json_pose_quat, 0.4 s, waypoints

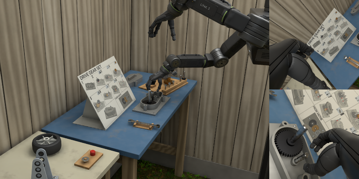R 602 -99 95, 8 2 -100, 92 39 8, 35, tips 12 15 104, 20 64 105, 6 63 105, -8 34 55, -18 33 50. L 512 321 503, 0 -1 -100, -90 43 0, 81, tips 13 10 103, 18 -89 104, 3 -90 105, -11 -90 102, -24 -88 86. Base. Camera 357 1631 782, 19 -91 -37, -98 -21 2
{"right": {"position": [0.602, -0.099, 0.095], "rotation": [0.028, 0.552, 0.833, 0.029], "gripper": 0.035, "thumb": [0.012, 0.015, 0.104], "index": [0.020, 0.064, 0.105], "middle": [0.006, 0.063, 0.105], "ring": [-0.008, 0.034, 0.055], "little": [-0.018, 0.033, 0.050]}, "left": {"position": [0.512, 0.321, 0.503], "rotation": [0.002, 0.533, -0.846, 0.002], "gripper": 0.081, "thumb": [0.013, 0.010, 0.103], "index": [0.018, -0.089, 0.104], "middle": [0.003, -0.090, 0.105], "ring": [-0.011, -0.090, 0.102], "little": [-0.024, -0.088, 0.086]}, "base": [0.000, 0.000, 0.000]}

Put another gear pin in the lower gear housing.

{"right": {"position": [0.545, -0.259, 0.096], "rotation": [0.015, 0.530, 0.847, 0.017], "gripper": 0.040, "thumb": [0.012, 0.013, 0.104], "index": [0.020, 0.066, 0.105], "middle": [0.005, 0.066, 0.105], "little": [-0.017, 0.032, 0.050]}, "left": {"position": [0.512, 0.320, 0.504], "rotation": [0.001, 0.533, -0.846, 0.001]}}
